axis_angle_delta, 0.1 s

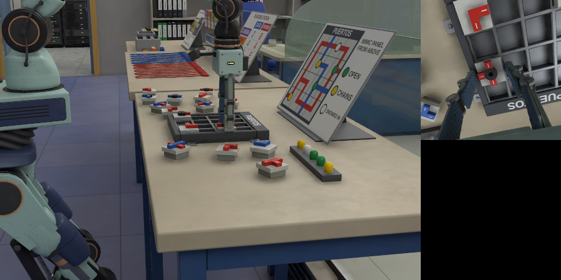R 467 -224 898, -1 1 -100, 26 97 1, 56. Base. Camera -114 -1401 1217, 40 88 -27, 91 -42 0

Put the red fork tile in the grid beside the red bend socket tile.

position: 0.0 0.0 0.2; rotation: 0.73 -0.68 -0.09 0.2
base: 0.0 0.0 0.0
